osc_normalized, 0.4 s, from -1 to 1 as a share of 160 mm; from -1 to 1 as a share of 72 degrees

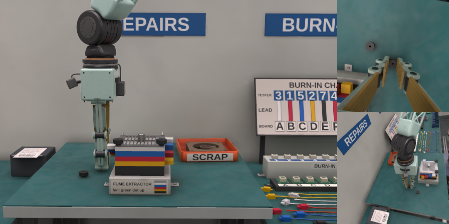R 796 -457 27, 0 0 -100, 1 -100 0, 21. Base. Camera 613 602 334, 1 -99 -17, -100 -1 0

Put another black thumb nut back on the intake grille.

[0.000, -0.002, 0.234, 0.000, 0.000, 0.067, 0.78, 0.000, 0.000, 0.000]
